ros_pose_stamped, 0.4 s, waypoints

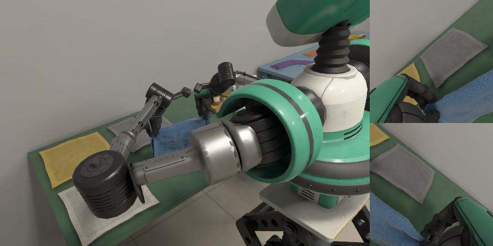R 459 -17 173, 0 -1 -100, 100 -7 0, 0, tips 18 33 124, 24 48 125, 6 46 125, -10 43 56, -22 42 51. L 473 200 173, 0 0 -100, -100 7 0, 0, tips 18 -46 121, 24 -60 126, 6 -56 123, -10 -43 56, -22 -42 51. Base. Camera -212 577 694, 68 -51 -53, -62 -78 -4
right_pose: {position: {x: 0.4587, y: -0.0174, z: 0.1735}, orientation: {x: 0.733, y: 0.681, z: 0.000, w: 0.003}}
right_gripper: {position: 0.0000}
right_thumb: {thumb_x: 0.0181, thumb_y: 0.0331, thumb_z: 0.1238}
right_index: {index_x: 0.0242, index_y: 0.0483, index_z: 0.1250}
right_middle: {middle_x: 0.0060, middle_y: 0.0460, middle_z: 0.1247}
right_ring: {ring_x: -0.0102, ring_y: 0.0429, ring_z: 0.0557}
right_little: {little_x: -0.0220, little_y: 0.0419, little_z: 0.0510}
left_pose: {position: {x: 0.4732, y: 0.1997, z: 0.1732}, orientation: {x: 0.680, y: -0.733, z: 0.002, w: 0.001}}
left_gripper: {position: 0.0000}
left_thumb: {thumb_x: 0.0183, thumb_y: -0.0460, thumb_z: 0.1211}
left_index: {index_x: 0.0244, index_y: -0.0603, index_z: 0.1256}
left_middle: {middle_x: 0.0060, middle_y: -0.0562, middle_z: 0.1227}
left_ring: {ring_x: -0.0099, ring_y: -0.0434, ring_z: 0.0556}
left_little: {little_x: -0.0219, little_y: -0.0421, little_z: 0.0507}
base: {forward: 0.0000, left: 0.0000, turn_left: 0.000}

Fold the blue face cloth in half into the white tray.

right_pose: {position: {x: 0.4497, y: -0.0576, z: 0.1960}, orientation: {x: 0.728, y: 0.685, z: 0.000, w: -0.001}}
right_thumb: {thumb_x: 0.0194, thumb_y: 0.0667, thumb_z: 0.1085}
right_index: {index_x: 0.0180, index_y: 0.0320, index_z: 0.1169}
right_middle: {middle_x: 0.0039, middle_y: 0.0304, middle_z: 0.1153}
right_ring: {ring_x: -0.0106, ring_y: 0.0427, ring_z: 0.0558}
right_little: {little_x: -0.0214, little_y: 0.0413, little_z: 0.0513}
left_pose: {position: {x: 0.4628, y: 0.1617, z: 0.1950}, orientation: {x: 0.685, y: -0.729, z: 0.000, w: 0.000}}
left_thumb: {thumb_x: 0.0195, thumb_y: -0.0698, thumb_z: 0.1079}
left_index: {index_x: 0.0203, index_y: -0.0406, index_z: 0.1176}
left_middle: {middle_x: 0.0050, middle_y: -0.0467, middle_z: 0.1177}
left_ring: {ring_x: -0.0100, ring_y: -0.0429, ring_z: 0.0557}
left_little: {little_x: -0.0214, little_y: -0.0414, little_z: 0.0512}
base: {forward: 0.0000, left: 0.0001, turn_left: 0.000}
